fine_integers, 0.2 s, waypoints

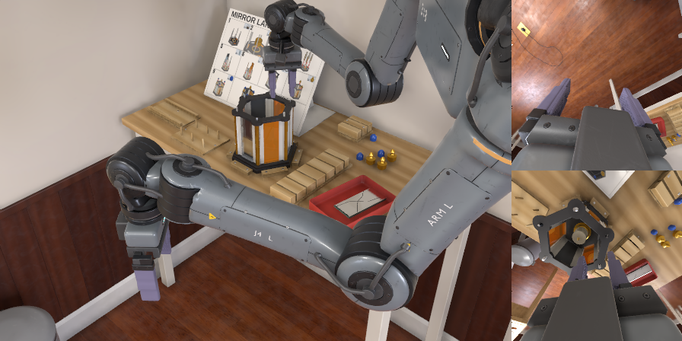R 296 -628 213, 0 0 -100, -99 -16 0, 40. L 496 63 247, 0 0 -100, 0 -100 0, 94. Base. Camera 282 712 917, 6 -81 -58, -100 -5 -3
29644,-62843,21259,23858,-20402,37,4007,49598,6309,24652,31413,1,-15,9400,0,0,0

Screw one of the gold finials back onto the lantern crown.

24726,-61785,19699,24838,-19242,-5,4007,49616,6290,24656,31416,0,-1,9400,-10,-5,1
